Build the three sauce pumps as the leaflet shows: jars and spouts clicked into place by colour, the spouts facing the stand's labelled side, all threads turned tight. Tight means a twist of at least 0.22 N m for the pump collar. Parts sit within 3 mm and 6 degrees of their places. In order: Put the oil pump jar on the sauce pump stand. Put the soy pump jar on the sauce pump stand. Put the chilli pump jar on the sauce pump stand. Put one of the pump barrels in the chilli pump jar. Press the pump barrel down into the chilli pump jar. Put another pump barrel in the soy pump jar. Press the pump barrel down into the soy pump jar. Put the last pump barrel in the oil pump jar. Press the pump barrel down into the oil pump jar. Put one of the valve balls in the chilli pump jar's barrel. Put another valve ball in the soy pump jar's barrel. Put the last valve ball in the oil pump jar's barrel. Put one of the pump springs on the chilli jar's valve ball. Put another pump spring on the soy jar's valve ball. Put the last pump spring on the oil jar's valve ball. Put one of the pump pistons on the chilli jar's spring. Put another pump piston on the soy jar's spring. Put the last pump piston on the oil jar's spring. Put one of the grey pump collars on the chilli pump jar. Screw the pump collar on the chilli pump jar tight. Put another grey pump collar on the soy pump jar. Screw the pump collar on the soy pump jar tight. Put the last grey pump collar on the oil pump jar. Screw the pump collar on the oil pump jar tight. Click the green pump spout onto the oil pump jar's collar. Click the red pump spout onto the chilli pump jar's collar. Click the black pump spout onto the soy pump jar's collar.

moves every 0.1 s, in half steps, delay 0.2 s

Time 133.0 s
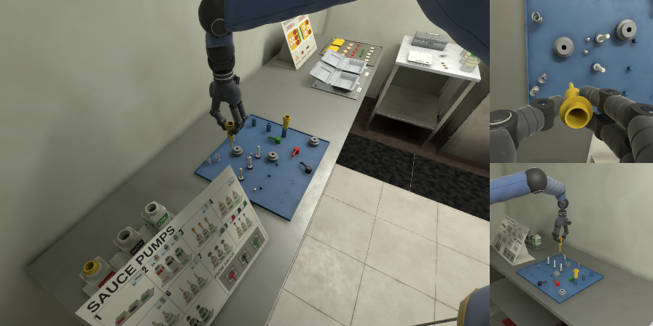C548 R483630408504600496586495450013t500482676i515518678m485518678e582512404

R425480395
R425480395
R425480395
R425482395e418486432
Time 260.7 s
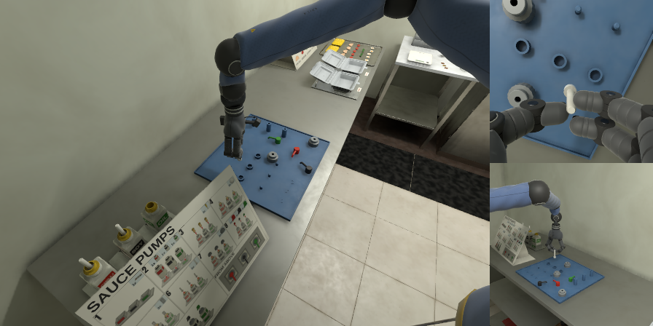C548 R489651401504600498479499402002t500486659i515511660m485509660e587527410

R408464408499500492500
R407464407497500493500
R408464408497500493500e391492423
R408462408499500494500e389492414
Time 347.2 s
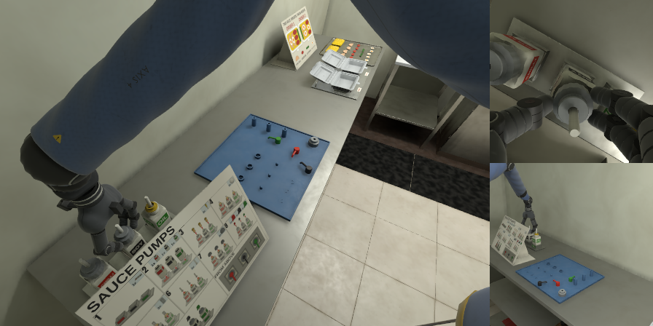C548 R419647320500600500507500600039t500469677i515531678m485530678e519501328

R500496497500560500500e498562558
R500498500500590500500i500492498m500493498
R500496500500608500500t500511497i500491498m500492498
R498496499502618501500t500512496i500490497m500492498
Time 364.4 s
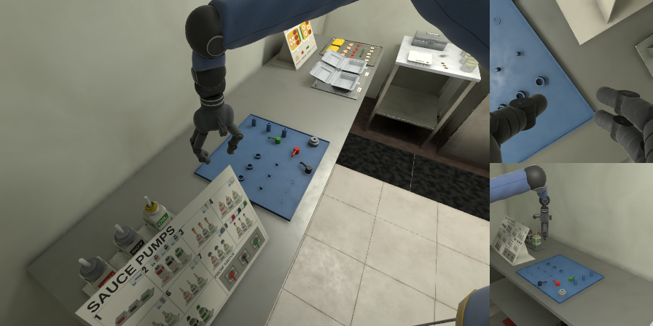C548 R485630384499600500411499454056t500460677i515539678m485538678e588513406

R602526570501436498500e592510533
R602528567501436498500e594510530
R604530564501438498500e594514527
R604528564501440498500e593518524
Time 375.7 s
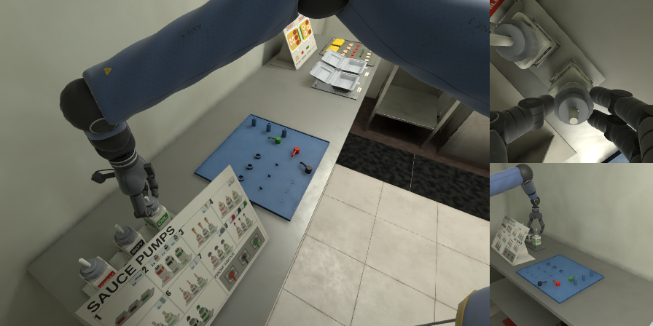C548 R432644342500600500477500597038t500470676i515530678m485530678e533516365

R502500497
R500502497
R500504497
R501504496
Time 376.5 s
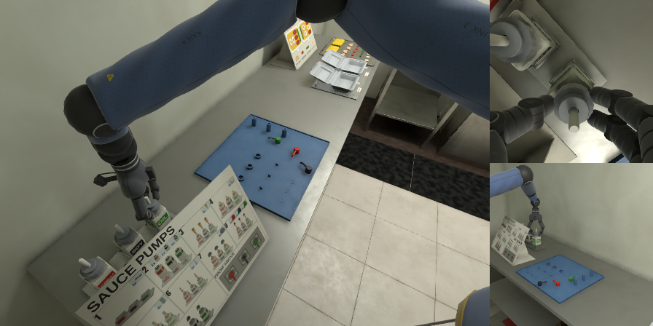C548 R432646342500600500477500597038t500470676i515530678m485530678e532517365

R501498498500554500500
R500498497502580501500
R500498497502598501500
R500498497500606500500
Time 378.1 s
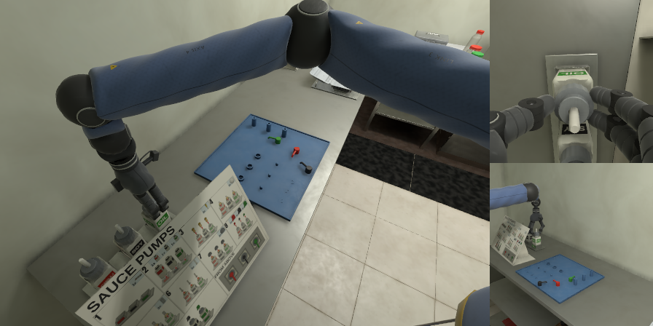C548 R431646343500600500569500428038t500470676i515531678m485531678e534543374

R503496500500598500500
R503496500502596501500e497508498
R503496500502598501500e497504498
R504496498502598501500e493498493
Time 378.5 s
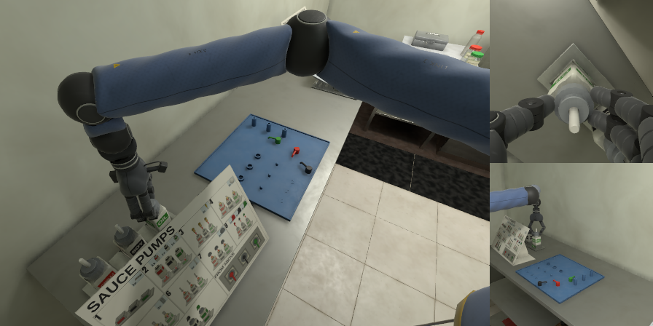C548 R432646343500600499505499400038t500470676i515531678m485531678e534546375

R504496498500598500500e495500494
R502496497500598500500
R502496497502598501500e495508497
R502496497503598500500e495500494
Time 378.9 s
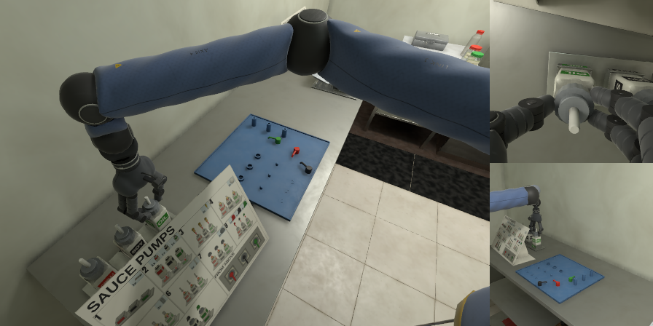C548 R432646343500600499438499421038t500470676i515531678m485531678e534546375

R502496497503598500500e495500494
R502496497500598500500e493502493
R502496497500598500500e495500494
R501496496502596501500e495502494
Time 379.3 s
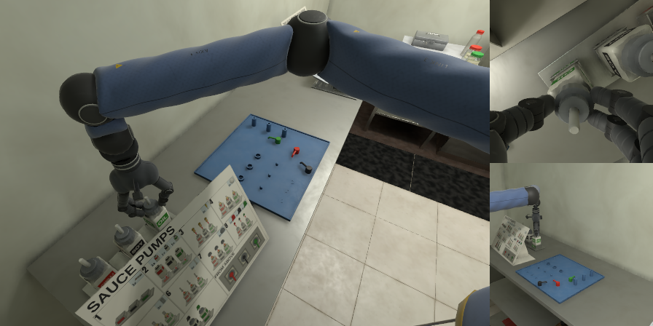C548 R433646343500600500402500480038t500470676i515531678m485531678e534546375

R501496496502592501500e495498494
R501496496500576500500e494482491
R502496497500556500500e492472487
R501496498500528500500
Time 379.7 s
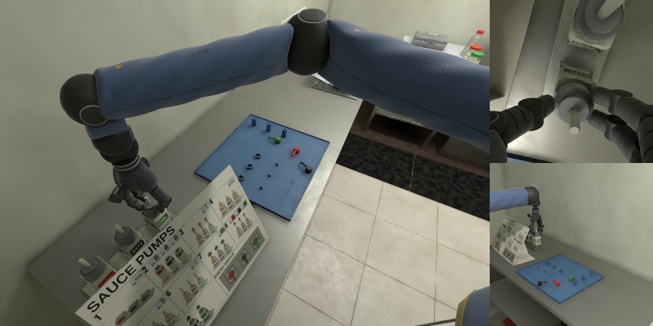C548 R433646342500600500410500543038t500470676i515531678m485530678e534544375

hold
R501496498500500500500
hold
hold
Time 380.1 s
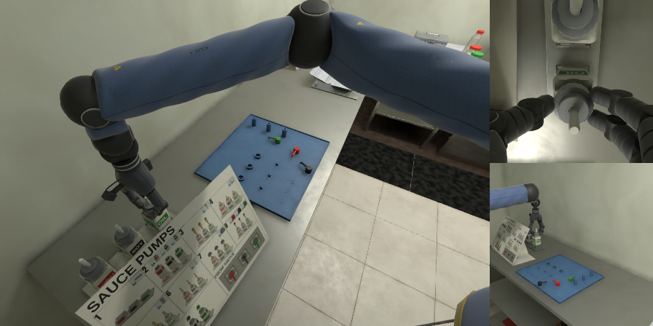C548 R432646342500600500416500554038t500470676i515530678m485530678e534542374

Rt500508498i500494499m500494499
Rt500502500i500499500m500498500e495494494
Rt500499500i500501500m500501500
Rt500498500i500502500m500502500
Rt500497500i500504500m500504500
Rt500494500i500505500m500505500
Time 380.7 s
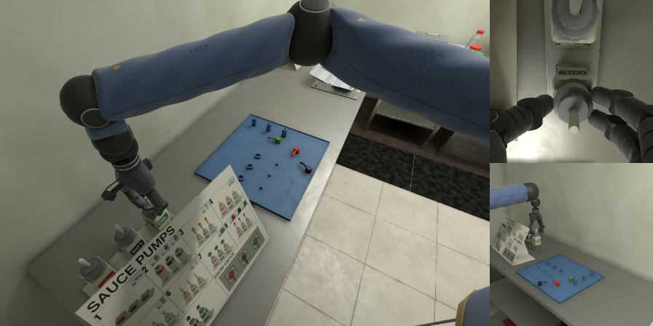C548 R432646342500600500416500554042t500468677i515532678m485532678e534540374

hold
hold
hold
hold
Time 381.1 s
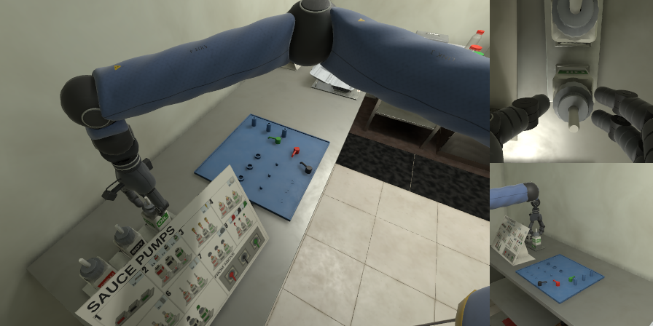C548 R433646342500600500416500554052t500462677i515537678m485537678e534540374

R502496497500492500500e493488490
R502496497501470498500e492484487
R502496497501444498500
R500496497500420500500
R500498500498404499500
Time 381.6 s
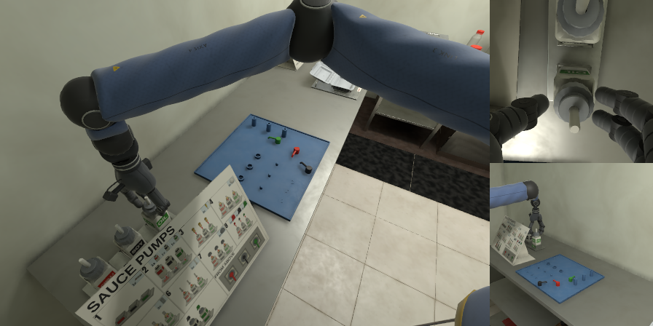C548 R433646342500600500409500541052t500462677i515537678m485537678e534537373

R502498501498398499500e492472484
R500498500500396500500
R501494498500394500500
R501496498500394500500
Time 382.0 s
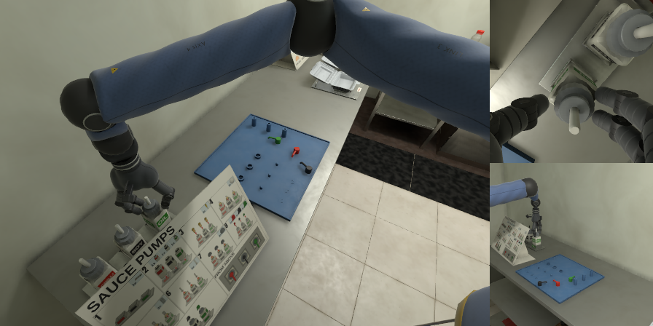C548 R433646343500600500403500474052t500462677i515537678m485537678e534531371

R500496500500394500500e491466479
R498498499500394500500
R498496499500394500500
R500498497500392500500e490470476
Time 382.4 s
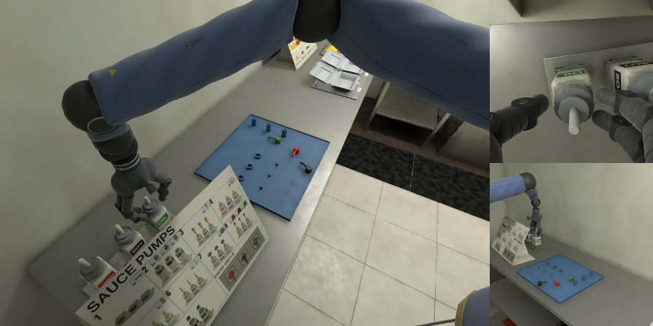C548 R432646343500600500449500414053t500462677i515537678m485537678e533523368

R498496499500390500500
R500496497500390500500
R498498496500390500500e489468467
R498498496500388500500
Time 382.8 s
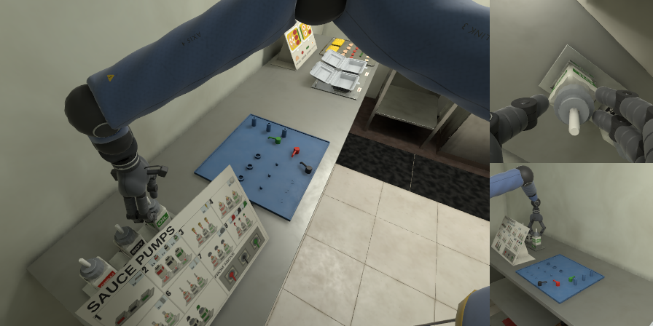C548 R432646343500600500515500401053t500462677i515537678m485537678e532517364

R498496496500388500500e488464462
R501496496500388500500
R501496496500386500500
R502498494498384499500e486468454
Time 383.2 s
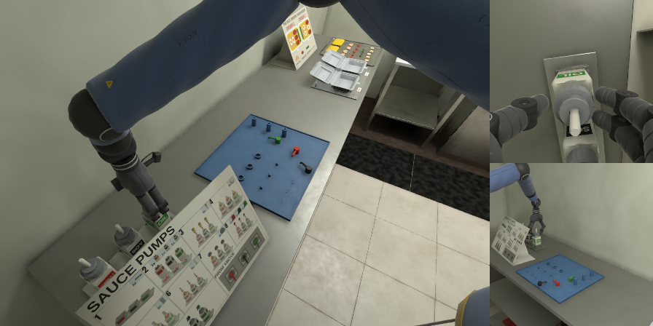C548 R431646343500600500587500451053t500462677i515537678m485537678e530506356

R502498494498384499500
R501496496500390500500
R502496497499396502500e494492484
R502496497499398502500e497506500
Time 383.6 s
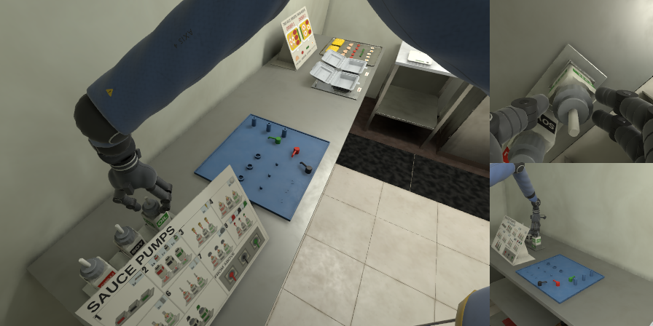C548 R431646342500600500595500531053t500462677i515537678m485537678e528498346

R504498498500400500500e497512505
R502498497500408500500e494512501
R503498495500426500500e494510501
R503498495500450500500
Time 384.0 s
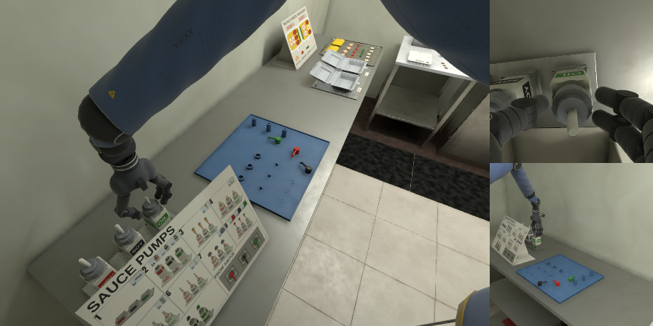C548 R432646342500600500550500587053t500462677i515537678m485537678e529498346

R502496497500476500500e493512500
hold
hold
hold
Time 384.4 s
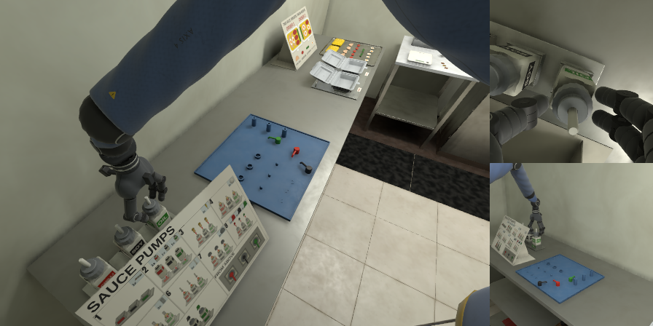C548 R432646342500600500521500598053t500462677i515537678m485537678e529498346

Rt500505500i500495500m500495500
hold
Rt500505500i500495500m500495500
Rt500505500i500495500m500495500
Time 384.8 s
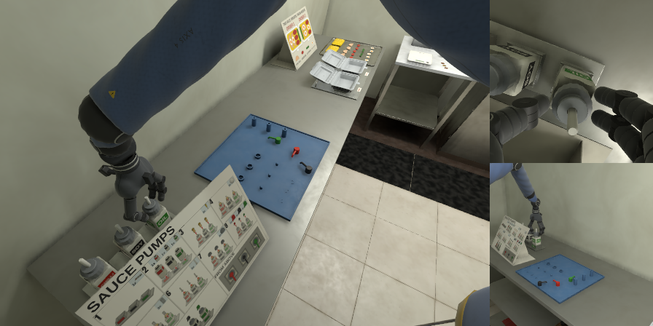C548 R432646342500600500522500598046t500465677i515534678m485533678e529498346

Rt500502500i500495500m500495500
Rt500500499i500495500m500499500
Rt500505498i500498499m500498499
Rt500510497i500495498m500495498
Rt500513497i500493498m500492498
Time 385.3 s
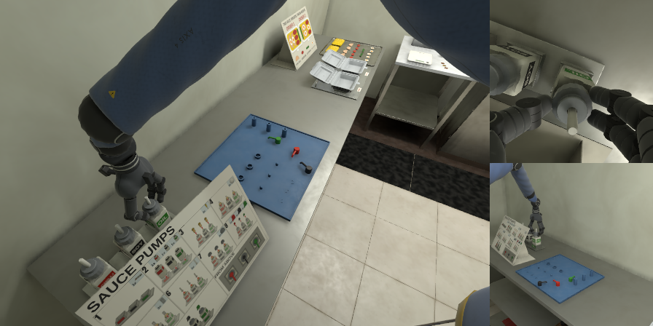C548 R432646342500600500522500598039t500468676i515530678m485530678e529498346

Rt500513497i500492498m500491498
R500496497500512500500e497522515
R500496497500536500500e502548543
R498496499500566500500e504566560
R500496500500592500500i500491498
R498496499502608501500
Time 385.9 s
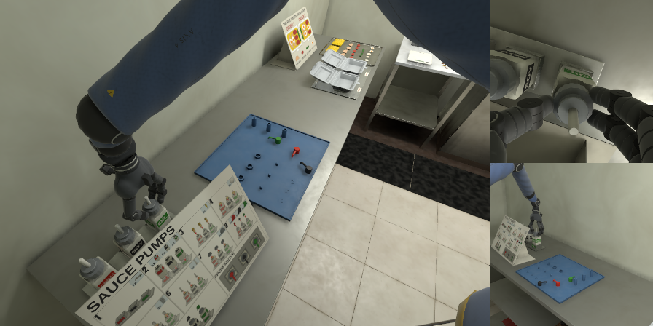C548 R432646342500600499538500593038t500469676i515530678m485530678e530504354

R498496499502614501500
R498496499502614501500
R499496502500612500500
R500496500500610500500
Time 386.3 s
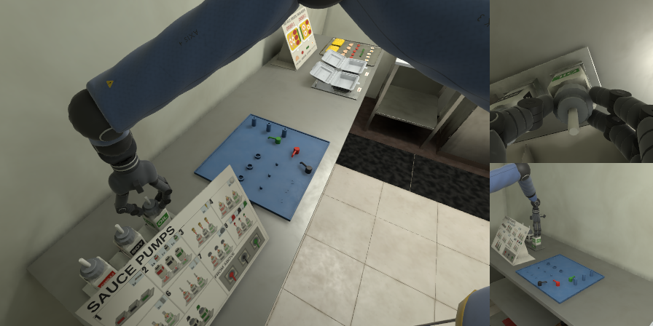C548 R431646342499600499592501540038t500469676i515529678m485530678e532514362

R500496500500608500500
R502496501503606500500e497538510
R502496501503598500500e496524502
R502496501502590501500
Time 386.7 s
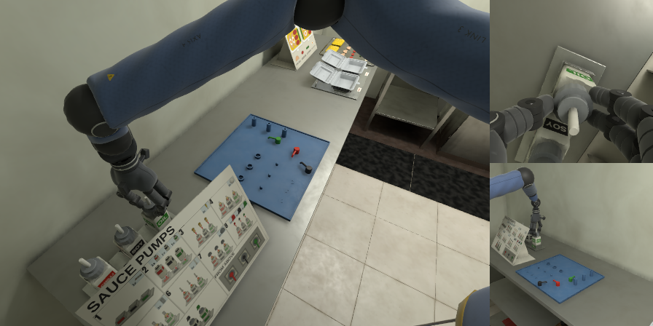C548 R431646342500600499593500463038t500469676i515530678m485530678e533523368

R502496501502590501500
R504496501500596500500e495534507
R503496500500604500500
R503496500502606501500
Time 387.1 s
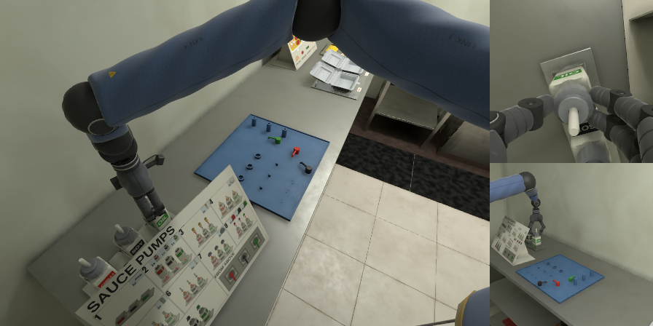C548 R432647343500600500549500413038t500469676i515530678m485530678e533528370

R504496498503606500500
R504496498503604500500
R504496498502602501500e494530501
R504496498502600501500
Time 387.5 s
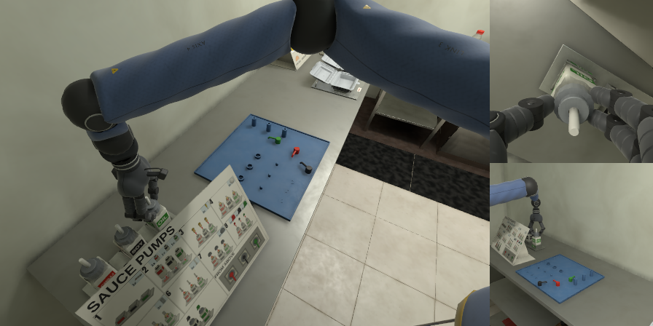C548 R432647343500600500475500403038t500470676i515530678m485531678e534536373

R505494496500600500500
R502494497500602500500
R503496495501602498500
R502494494503602500500e493526495
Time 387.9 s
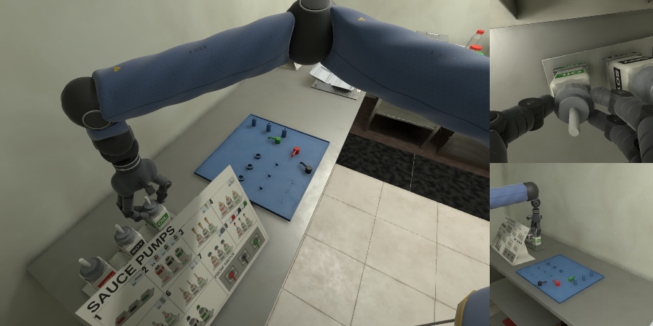C548 R432647343500600500417499444038t500470676i515531678m485531678e535542375

R502494494503600500500
R501494496502598501500e491510491
R501496496500586500500e491490489
R501494496500568500500e490472486
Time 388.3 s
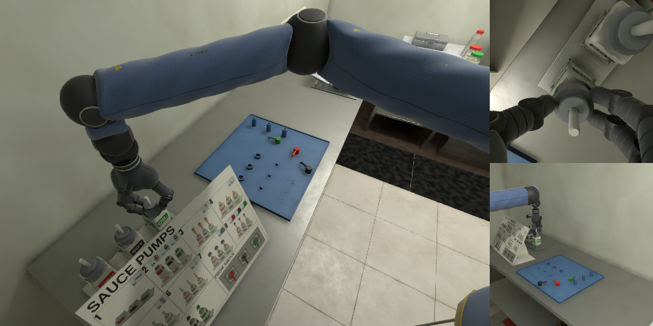C548 R433647342500600500401500514038t500470676i515531678m485531678e534546375

R501494496500542500500e490474486
R501494496500518500500
R501494498
hold
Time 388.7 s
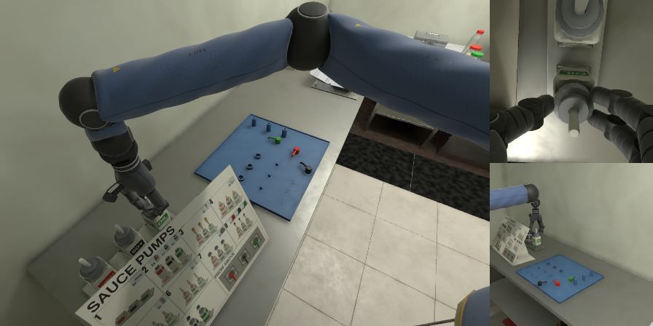C548 R432647342500600500416500554038t500470676i515530678m485530678e534541374

Rt500510497
Rt500505499i500495499m500495499
Rt500499500i500501500m500501500e493490490
Rt500499500i500502500m500502500
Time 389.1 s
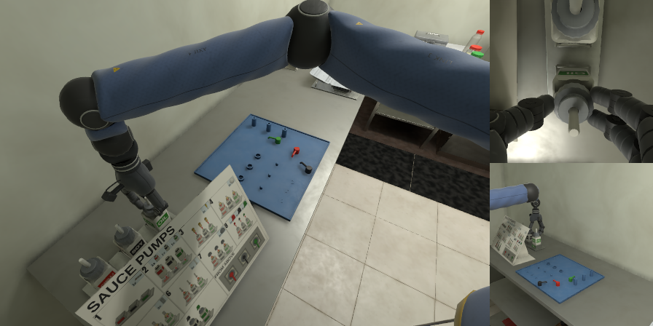C548 R432647342500600500416500554038t500469677i515530678m485530678e534541374

Rt500498500i500503500m500503500
Rt500497500i500504500m500504500
Rt500494500i500506500m500505500
R501498496i500504500
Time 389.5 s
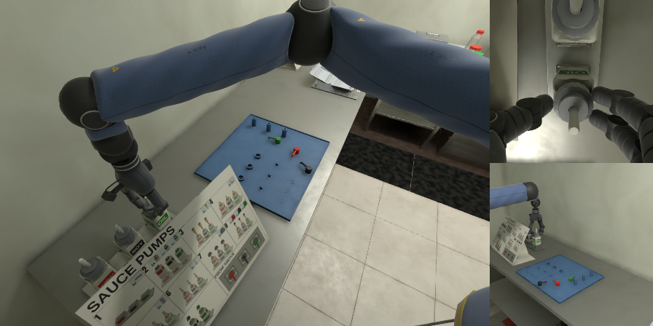C548 R433646342500600500416501554045t500466677i515534678m485533678e534539373

Ri500502500
hold
hold
R501498498500484500500e496494495
R501498498500460500500
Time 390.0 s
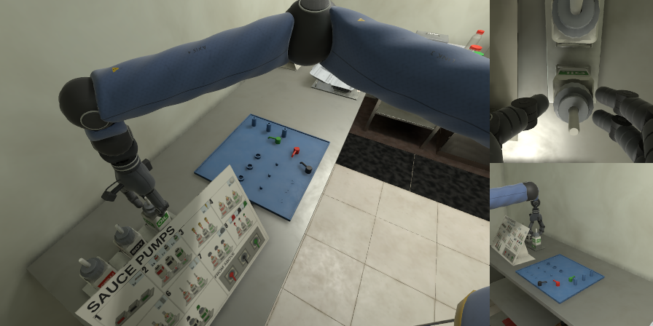C548 R432647342500600500416501554053t500461677i515537678m485537678e534539373

R501496498500432500500
R502498497500410500500
R501496498500398500500
R500498500500394500500e493472485
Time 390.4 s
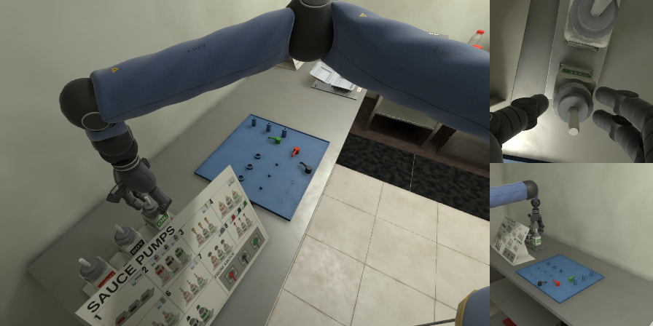C548 R433647342500600500402500521053t500461677i515537678m485537678e534536373

R500496500500394500500
R500496500500394500500
R501496498500394500500e491472481
R500496500500394500500
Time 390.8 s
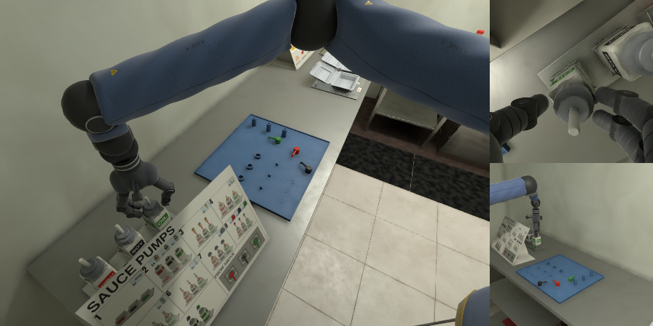C548 R432647343500600500415500448053t500461677i515537678m485537678e533529370

R498498499500396500500e490466476
R500498497500394500500
R498496496500390500500
R498496499500390500500e489466470
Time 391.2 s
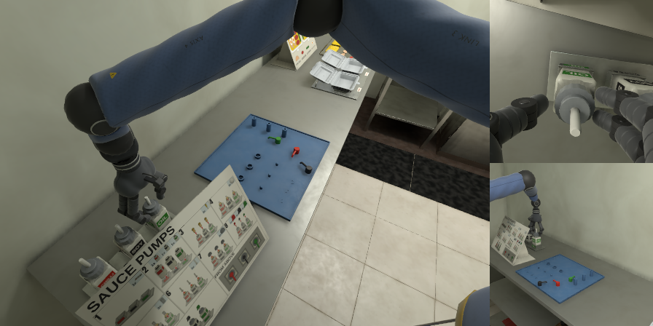C548 R432647343500600500474500403053t500461677i515537678m485537678e533521366

R500496497500390500500
R501496496500390500500
R500496497500390500500e486464461
R500498497500388500500
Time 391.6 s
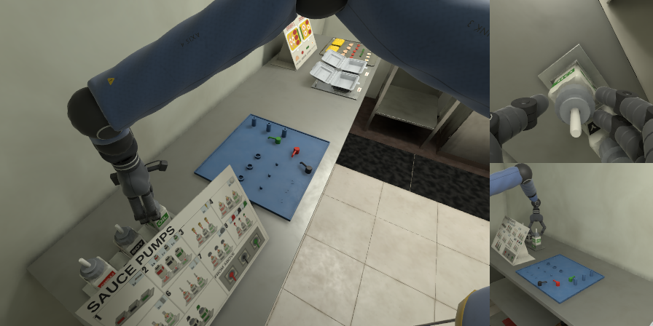C548 R432647343500600500552500414053t500461677i515537678m485537678e531512361

R499496494500386500500
R502498494500384500500
R501498496500384500500e485468452
R501496496500388500500
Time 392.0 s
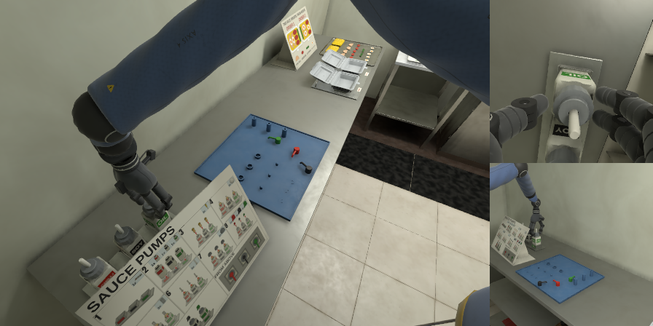C548 R431647342500600500598500479053t500461677i515537678m485537678e530503352

R501496496500394500500e491488474
R502496494498398499500e496506495
R504498498498400499500e496512502
R504498498500402500500e496510502
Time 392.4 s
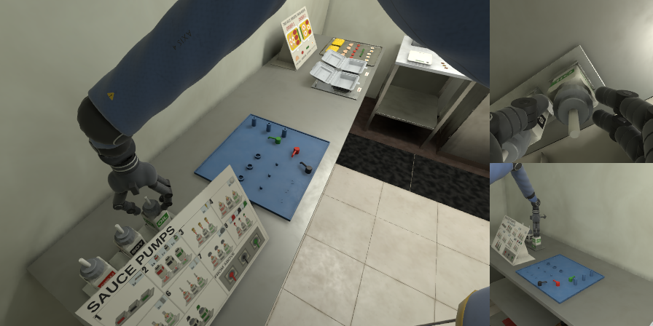C548 R431647342500600500583500556053t500461677i515537678m485537678e528498346

R502498497500416500500e496510502
R503498495500436500500e494510501
R502496497500464500500
hold
